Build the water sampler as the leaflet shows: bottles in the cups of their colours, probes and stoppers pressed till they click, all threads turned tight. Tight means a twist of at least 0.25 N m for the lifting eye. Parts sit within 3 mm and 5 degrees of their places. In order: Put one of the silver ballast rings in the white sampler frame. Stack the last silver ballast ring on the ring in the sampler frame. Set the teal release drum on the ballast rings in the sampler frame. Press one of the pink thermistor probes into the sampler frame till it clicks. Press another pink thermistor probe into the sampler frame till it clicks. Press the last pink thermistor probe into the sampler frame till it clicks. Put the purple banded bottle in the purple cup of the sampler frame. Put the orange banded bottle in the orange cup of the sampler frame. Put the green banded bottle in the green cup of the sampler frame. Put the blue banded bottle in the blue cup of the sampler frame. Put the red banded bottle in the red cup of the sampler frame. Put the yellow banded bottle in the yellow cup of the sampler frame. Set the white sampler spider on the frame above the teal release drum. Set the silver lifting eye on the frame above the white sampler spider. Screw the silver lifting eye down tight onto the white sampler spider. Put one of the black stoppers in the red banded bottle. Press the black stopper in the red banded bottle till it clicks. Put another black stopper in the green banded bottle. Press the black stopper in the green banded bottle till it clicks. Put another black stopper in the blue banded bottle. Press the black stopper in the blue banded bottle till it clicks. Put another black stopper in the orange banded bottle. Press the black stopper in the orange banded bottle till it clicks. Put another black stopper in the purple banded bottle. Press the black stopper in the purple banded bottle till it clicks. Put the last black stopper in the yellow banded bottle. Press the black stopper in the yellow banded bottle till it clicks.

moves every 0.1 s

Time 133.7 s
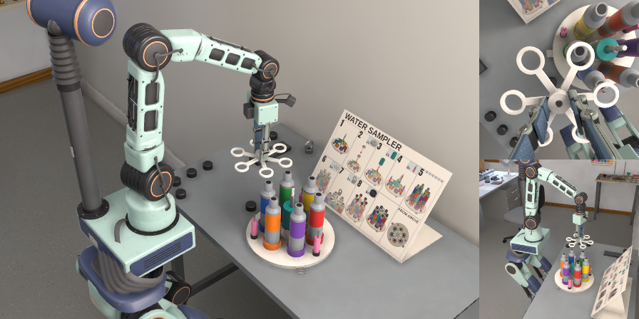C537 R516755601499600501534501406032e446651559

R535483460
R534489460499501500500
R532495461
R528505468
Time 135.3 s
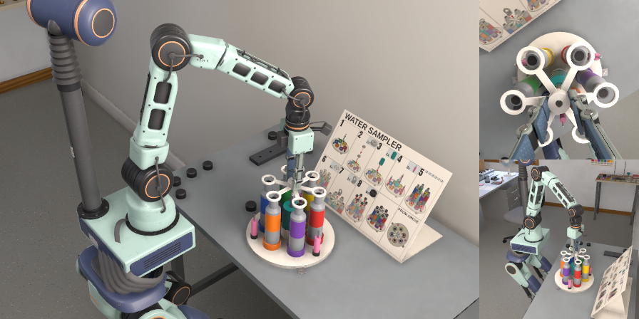C537 R537763577500600501532501405032e458653564

R500512500
R499512500
R500511500
R500509500
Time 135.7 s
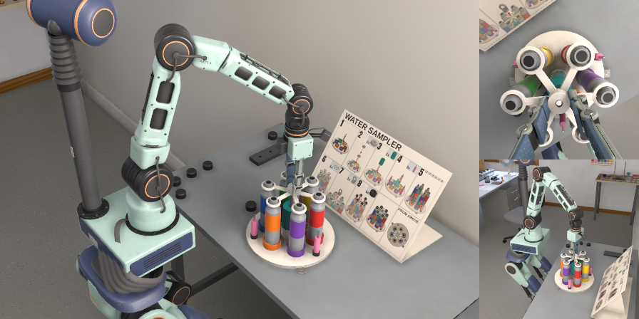C537 R537768577500600500532500405032e461654566

R500508500
hold
hold
hold
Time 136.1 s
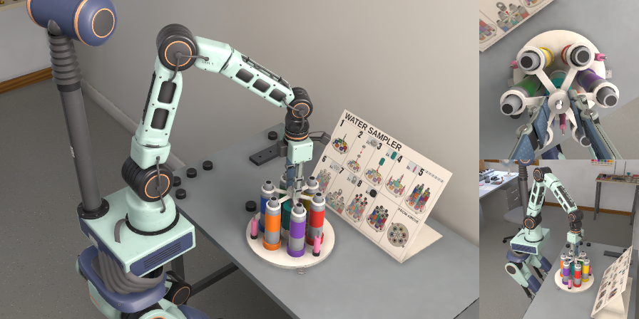C537 R537770577500600500532500405032e462654566

R500500500500500500513
hold
hold
hold
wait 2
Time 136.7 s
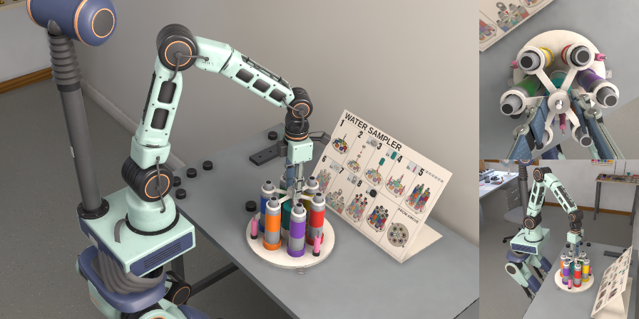C537 R537770577500600500532500405045e462654566

hold
hold
R500498500
R500489501
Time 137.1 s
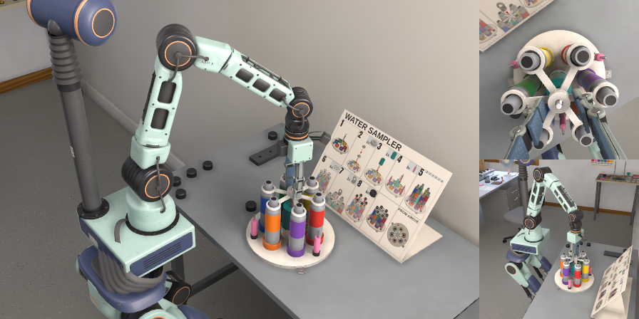C537 R537769577500600500532500405045e461654566

R501480503
R503476511500499499500
R505479522500498499490
R508487535500497499500
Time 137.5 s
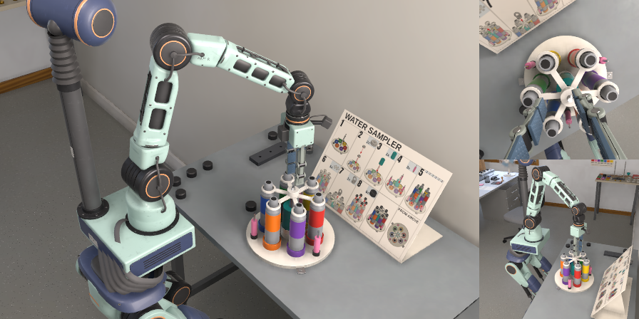C537 R538760584501600501534500406042e458653565

R510497544501497499500
R512505549501497498500
R512509551501496498500
R511511551501496498500
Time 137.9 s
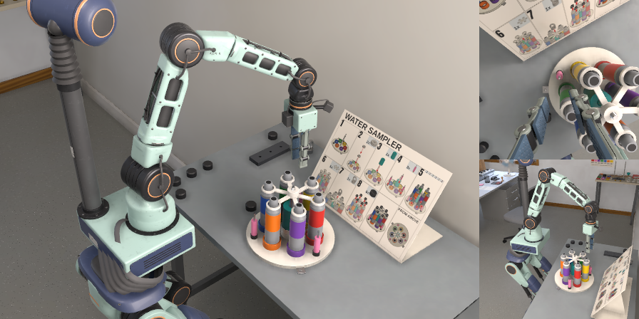C537 R542762603503600501539500408035e464656574

R511513550501496498500
R512513550502495497500
R512512550502495497500
R511512551502496498500
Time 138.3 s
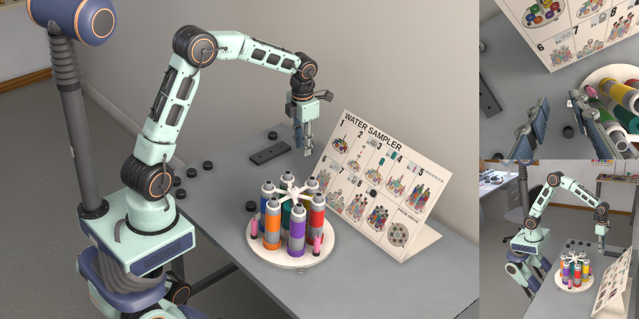C537 R548768628506600503546500411035e471662585

R511513550502496498500
R512513551502495497500
R512512551502495497500
R512512550502496497500
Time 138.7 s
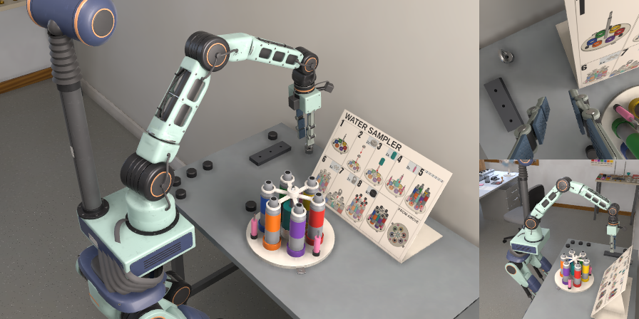C537 R552774650509599505551500414035e478671597

R512513550502496497500
R512513550502496498500
R512513550502496498500
R512516548502496498500
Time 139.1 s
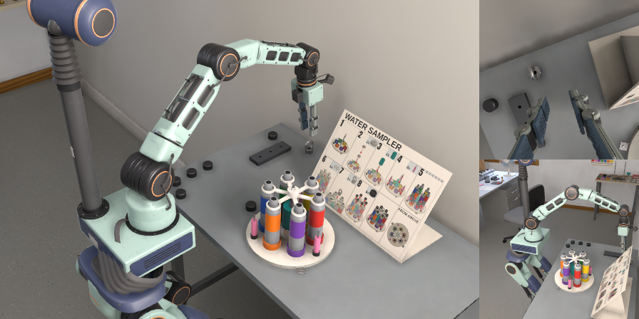C537 R556779669510599507556500417035e484685608

R511521547502496497500
R510527539502497498500
R508530530502498498500
R505528518501498498500
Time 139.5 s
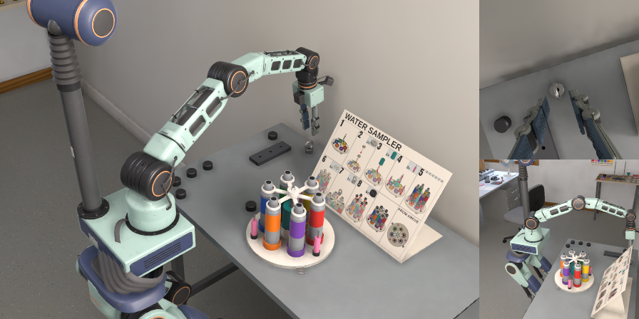C537 R560792687513599509560500420035e490704618

R502522509
R501512503
R501504500
R500500500501500500500
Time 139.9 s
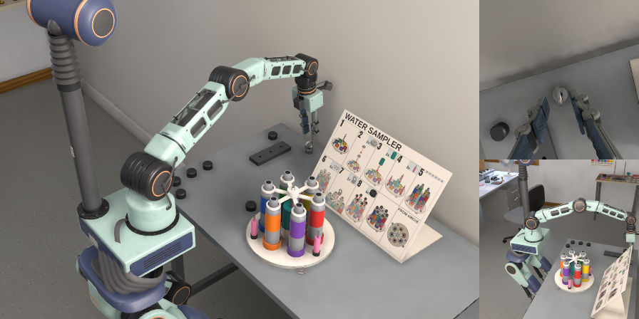C537 R560796688513599510561500421035e491708620

hold
R500501500
R500509500
R499518500
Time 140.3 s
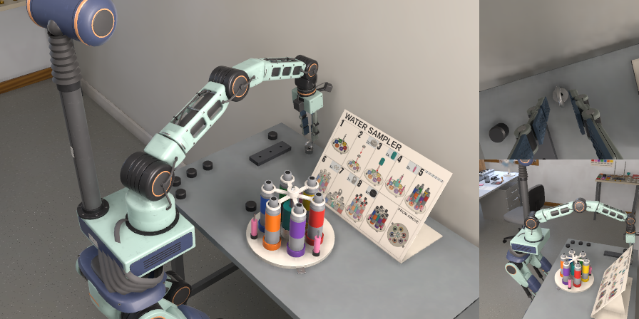C537 R560799688513599510561500421035e491708620

R499521500
R499518500
R500510500
hold
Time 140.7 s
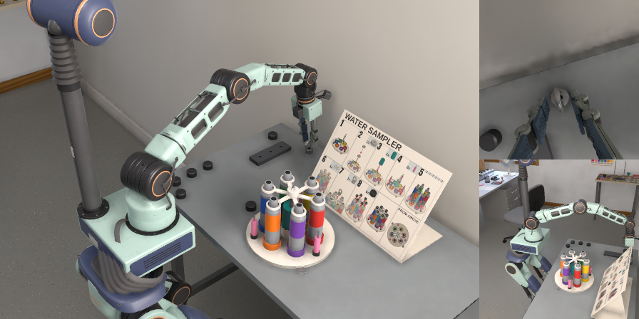C537 R560805688513599510561500421035e491711620

R500500500
R500500500500500500464
hold
hold
hold
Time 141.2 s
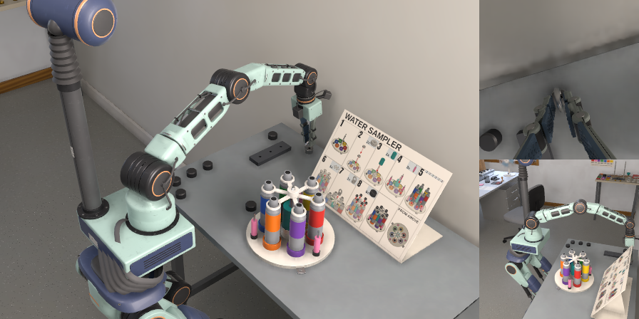C537 R560805688513599510561500421010e491711620

hold
hold
hold
hold
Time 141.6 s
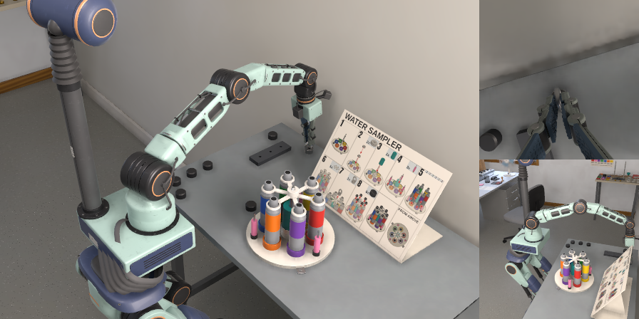C537 R560805688513599510561500421008e491711620

R500488498500498500500
R499476494500495500500
R496467482500490500500
R493467469500486500500
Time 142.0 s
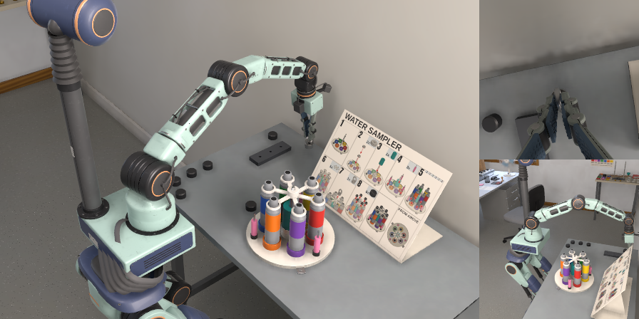C537 R559795683512599512569500428008e490702617

R491469458500484500500e490449470
R489473454500482501500e490454468
R490477454499481501500e493461466
R490479455499481501500
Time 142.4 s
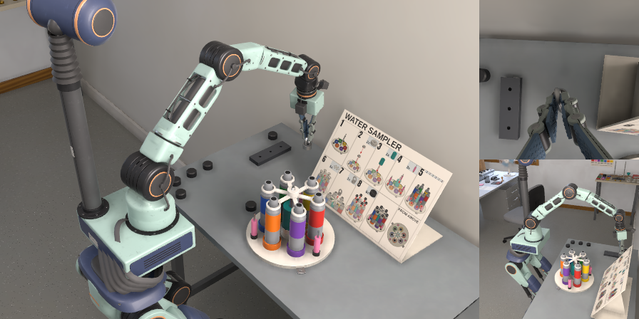C537 R555783663509598516586501449008e486681603

R491481457499481500500
R491481458499480500500
R491480459499480501500
R491481460499481501500
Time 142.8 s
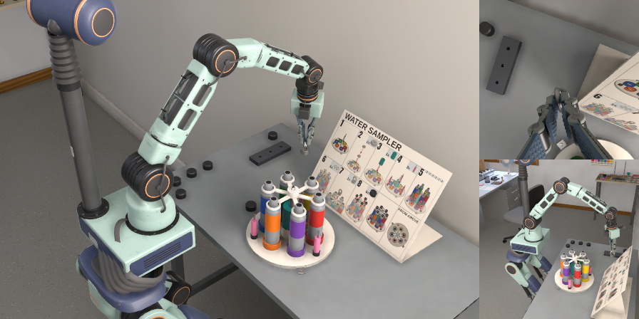C537 R551775645504598517597501476008e483670588

R492482461500481501500
R492482460500481500500
R492482461499481500500
R491482462499481500500
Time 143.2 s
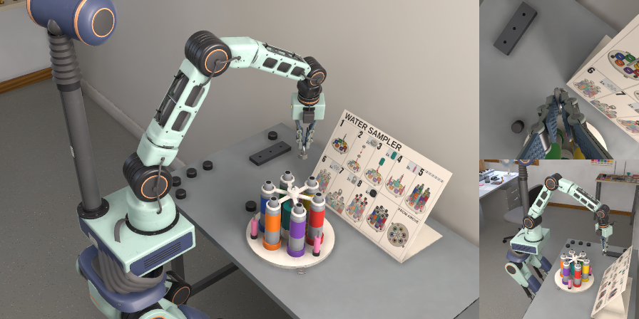C537 R549768630499598518600500501008e479663576

R491482460499481501500
R491482460499481501500
R491481459500481500500
R491481458500481500500
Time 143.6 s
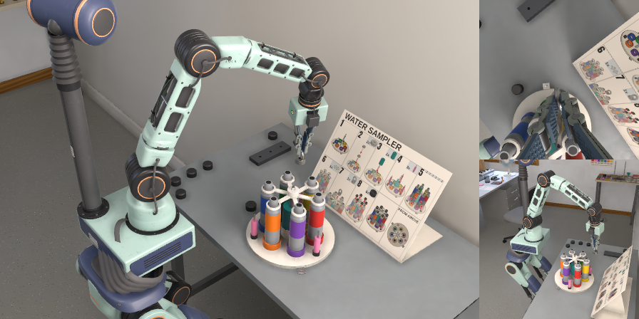C537 R545760613494598517596501529008e474658567

R491480456499481501500
R491480455499481501500
R490479453499481500500
R489481453499482500500
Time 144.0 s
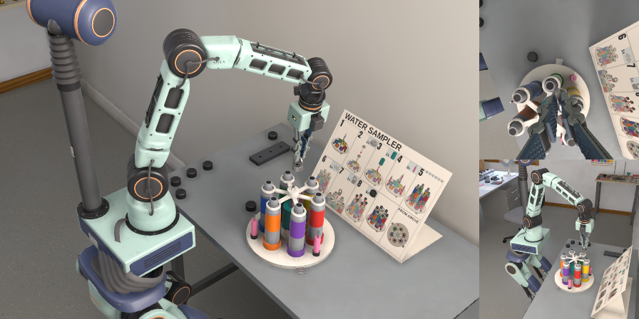C537 R540750591489598515582500558008e467655560

R490488458499485501500
R493497465500489501500
R496507477500492501500
R498513489499494500500
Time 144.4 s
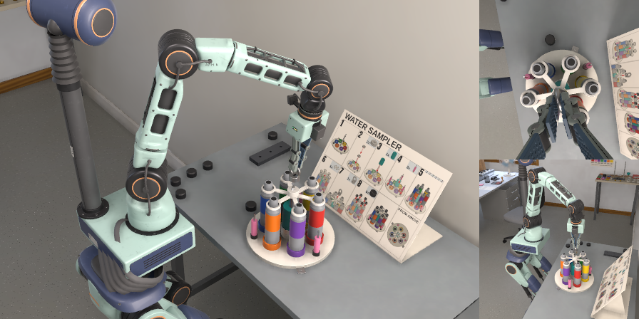C537 R538750578486598513572501570008e464654556

R499511496
hold
hold
hold
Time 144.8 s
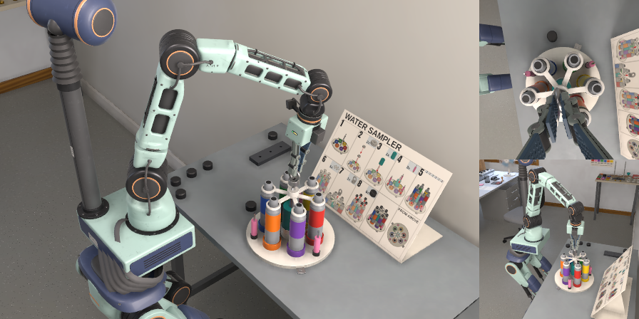C537 R538752577486598512571501571008e464654556

R500504501
R500507501501499500500
R500508501
R500506501500500500500
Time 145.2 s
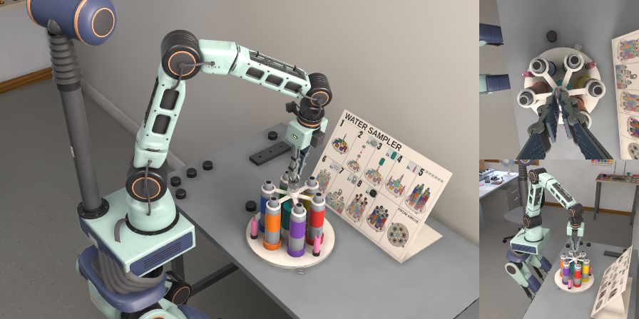C537 R538755577486598513570501571008e465654556

R500505500
R500504500
hold
R500501501
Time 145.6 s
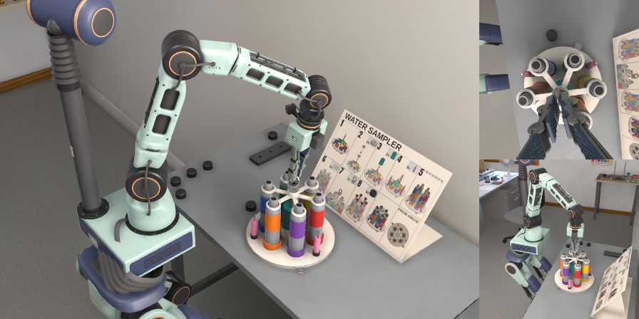C537 R537756577486598513570501571008e466654557

hold
hold
R500501501500505500500
R500501501500510500500
R500501501500515500500
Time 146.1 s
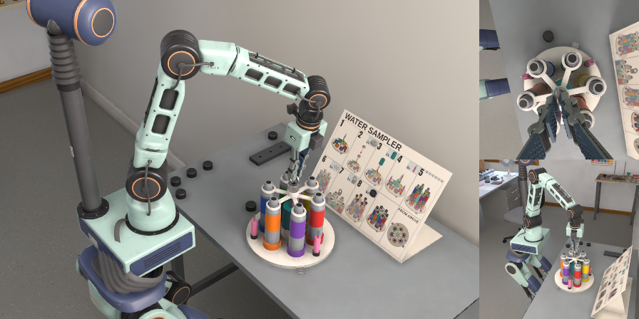C537 R537756577488598514577501564008e465654556

R500501501500518500500
R500501501500519500500
R500501501500519500500
R500501501500520500500
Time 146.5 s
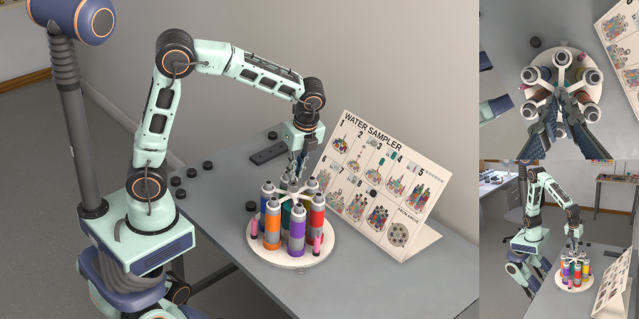C537 R537756577491598516590501543008e462653556

R500501501500520500500
R500501501500519500500
R500501501500519500500
R500501501500520500500
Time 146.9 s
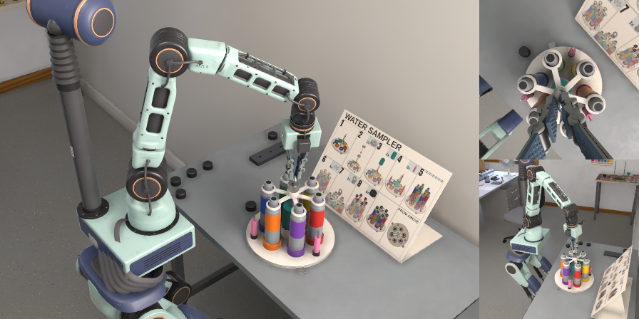C537 R537756577497598518599501513008e459652556

R500501501500520500500
R500501501500519500500
R500501502500519500500
R500501502500520500500
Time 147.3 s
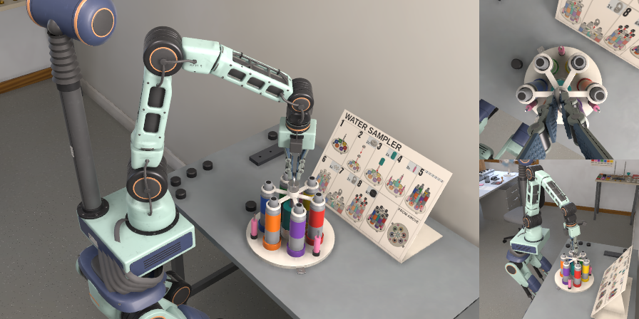C537 R537756577501598518599501488008e455652556

R500501502500520500500
R500501502501519500500
R500501502501519500500
R501501502500520500500
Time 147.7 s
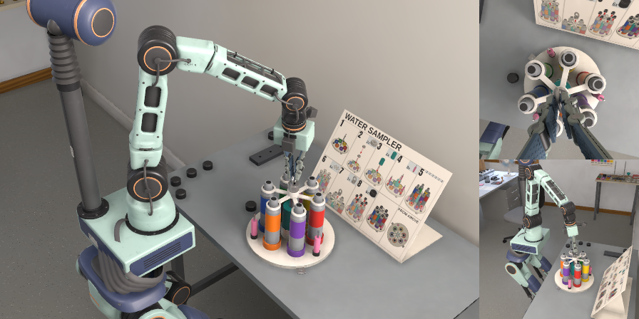C537 R537756577506598517592501460008e452651556

R501501502501520500500
R501501502501519500500
R501501502500519500500
R501501502501519500500
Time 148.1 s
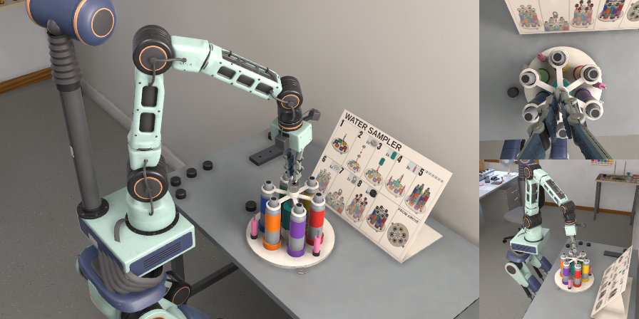C537 R537756577511599514574501433008e449651556

R501501502501520500500
R501501502500520500500
R501501502501520500500
R501501502501519500500
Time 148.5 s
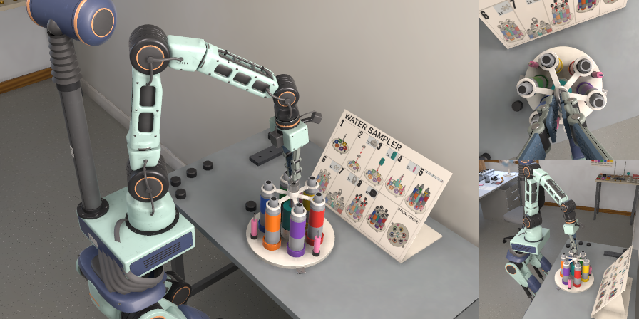C537 R536756577514599510551501414008e447651556

R501501502500519500500
R501501501501519500500
R501501501501520500500
R501501501500520500500
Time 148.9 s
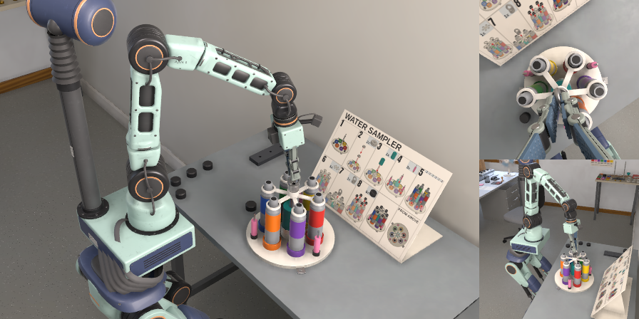C537 R536756577516599505525501403008e446650556

R502501501500519500500
R502501501501519500500
R502501501501519500500
R502501501500517500500
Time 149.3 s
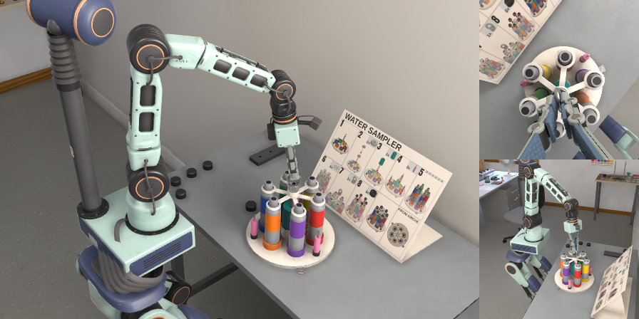C537 R536756578516599500497501400008e447650556

R502501501500513500540
R502501501501507499540
R502501501501502500540
R500500499500500500540
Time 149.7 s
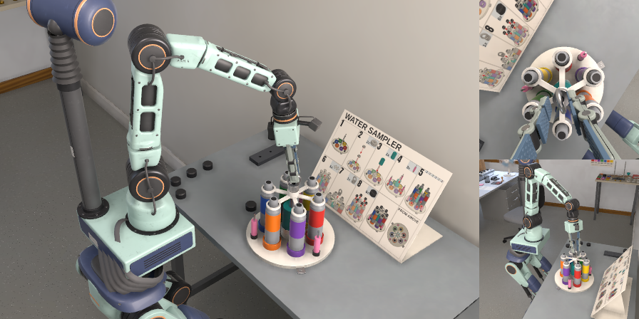C537 R537757578517599500489501401035e447651557

R500500499
hold
hold
hold
R500500500500500501500
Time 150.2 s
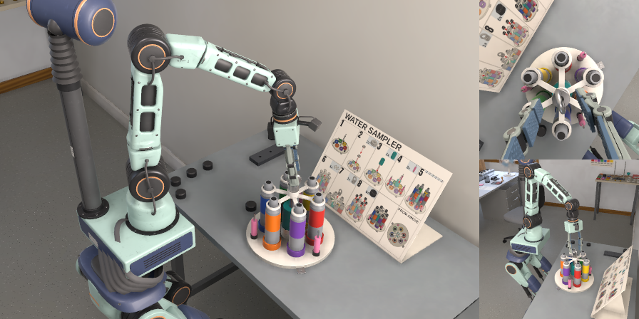C537 R537757578517599499489501401056e447651556

R500501500500500505500
R501501500501500509500
R502502500501500511500
R501501500501500511500
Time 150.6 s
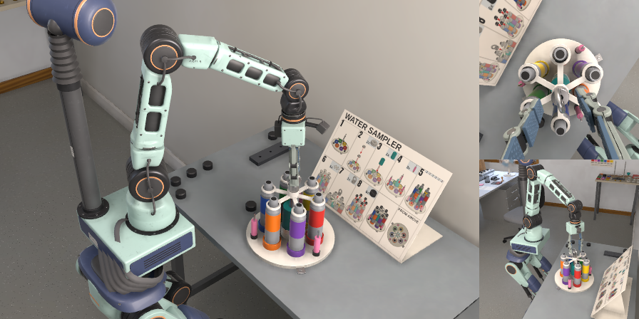C537 R537757578506600500489501401056e454652558

R500501500501500507500
hold
hold
hold
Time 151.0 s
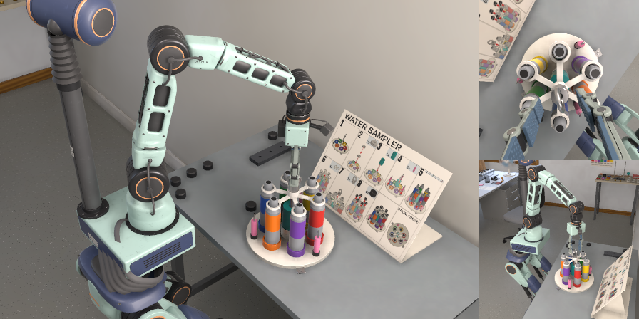C537 R537757578499600501489501401056e458652559

R501500500500488500500
R500500500500474500500
R500500500500461500500
R500500500499453500500
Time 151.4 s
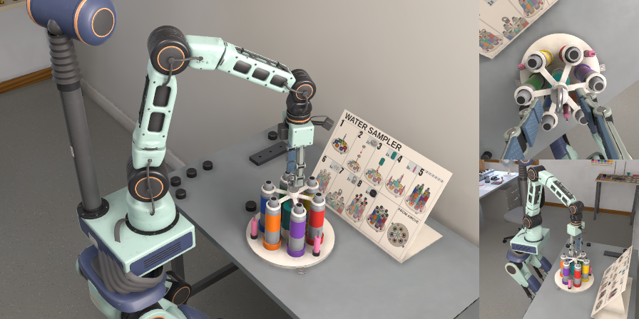C537 R537757578499600501532501405056e458652558

R500500500499449500500
R500500500500449500500
R500500500500449500500
R500500500500449500500
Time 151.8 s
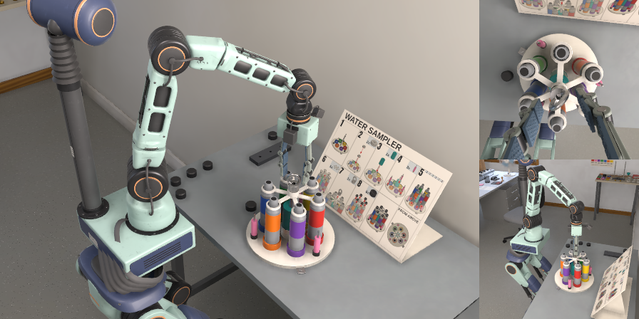C537 R537757578499600501589501454056e458652558

R500500500500449500500
R500500500500449500500
R500500500500450500500
R500500500500450500500
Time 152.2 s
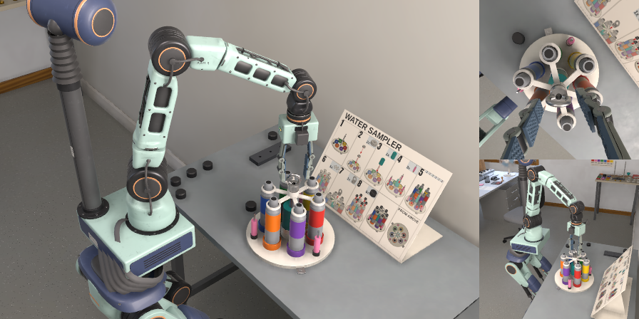C537 R537757578499600501596501528056e458652557

R500500500500449500500
R500500500500449499500
R500500500500449499500
R500500500499450500480
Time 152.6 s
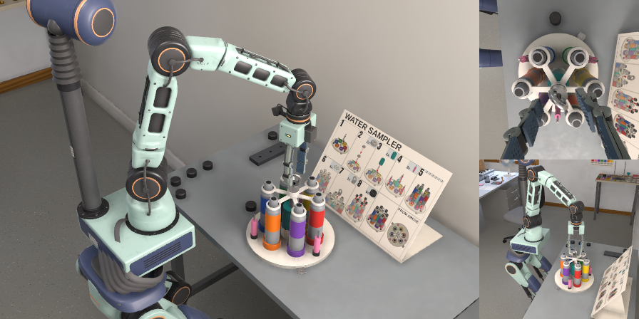C537 R537757578499600501549500587056e458652557

R500500500499457500500
R500501500500468500500
R500500500500482500500
R500500500500494500500
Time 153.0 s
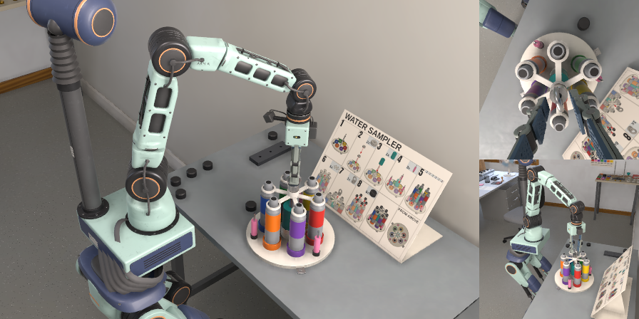C537 R537757578499600500512500599036e459652557

hold
R500500500500500500464
hold
hold
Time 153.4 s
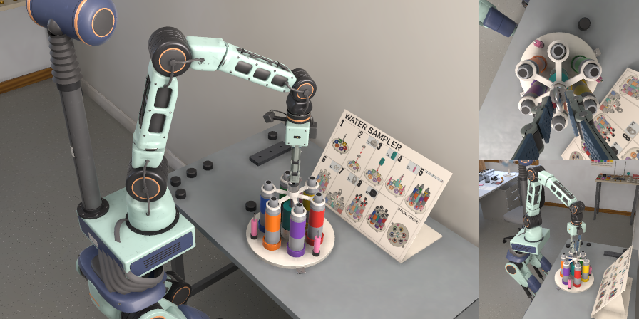C537 R537757578499600500511500599016e459652557

hold
hold
hold
R500500501500503500500
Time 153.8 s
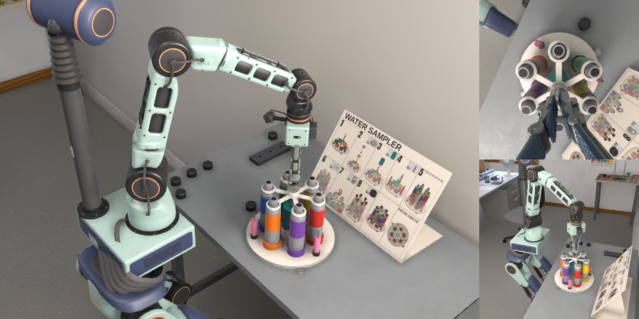C537 R537757578499600500512500599008e459652557

R500500501501514500500
R500500501501527500500
R500500501500539500500
R500500501500549500500
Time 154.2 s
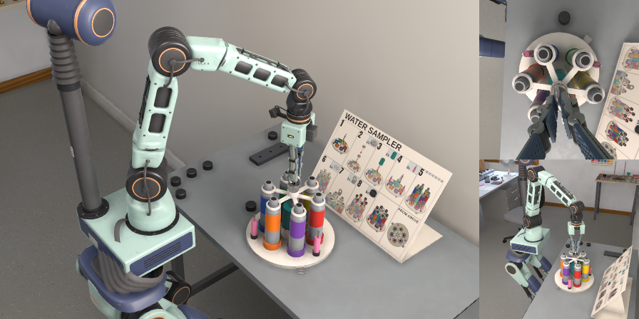C537 R537757578499600500554500584008e459652557

R500500501501554500500
R500500501501554500500
R500500501500553500500
R500500502500555500500
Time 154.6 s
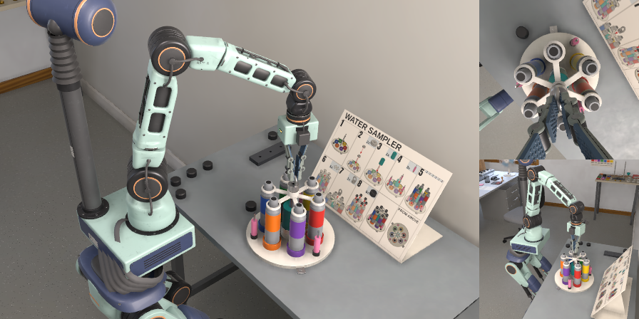C537 R537757577499600500598501519008e458652558

R501500502501555500500
R501500502501554500500
R501500502501554500500
R501500502501553500500
